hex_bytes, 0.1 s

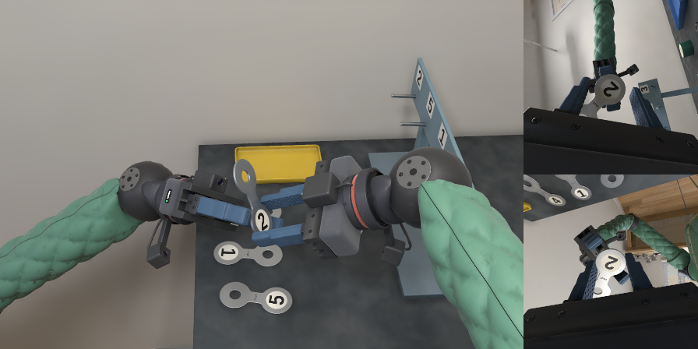R 10 592 523, -81 53 25, -19 16 -97, 44. L -3 601 529, 77 -32 -55, 58 71 40, 62. Camera 764, 0 70 71, 100 0 0

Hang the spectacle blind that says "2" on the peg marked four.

8018017FF800800800AFD8028038098008008006FF
